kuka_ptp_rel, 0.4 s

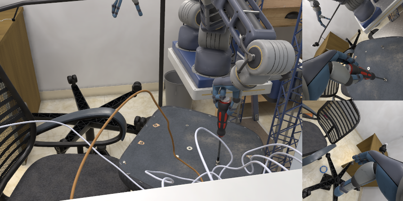R joints -18 -14 11 132 -29 32 50, 521 8 951, 0 0 -100, 100 0 0, 81, tips 13 -10 103, 18 89 104, 3 90 105, -11 90 102. L joints 59 45 -34 75 -146 -106 11, 336 579 858, 2 -4 -100, -30 95 -5, 21, tips 12 -20 104, 19 -52 105, 4 -55 105, -8 -36 47. Torso joints 359. Camera 651 1224 1289, -16 -84 -51, -98 18 1

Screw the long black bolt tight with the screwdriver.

L: PTP_REL {A1 -1.01, A2 -5.43, A3 -6.30, A4 12.83, A5 17.74, A6 11.39, A7 22.75}
L: GRIP(5.9)
